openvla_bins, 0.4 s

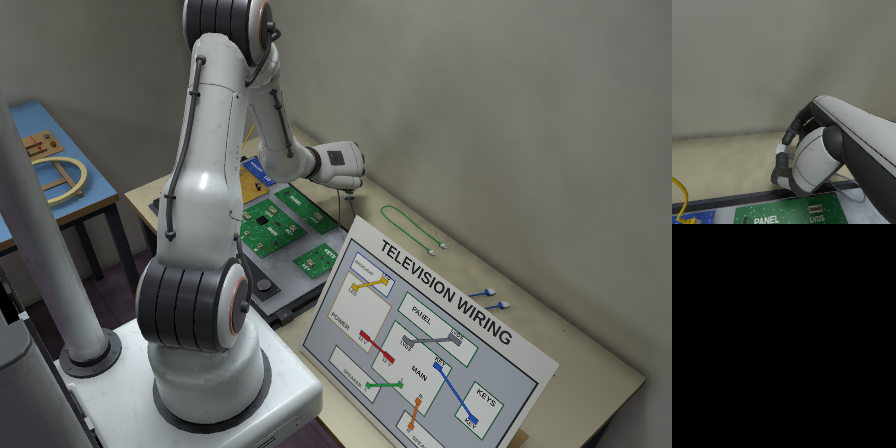R -7 -122 1432, -9 23 97, 96 -24 15, 7, tips 24 45 155, 25 84 157, 9 63 93, -14 60 82, -31 58 75. Base. Camera 967, 0 -74 -67

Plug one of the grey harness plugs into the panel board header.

113 175 92 119 98 108 0 128 128 128 128 128 128 128 129 126 128 128 127 128 129 127 128 128 128
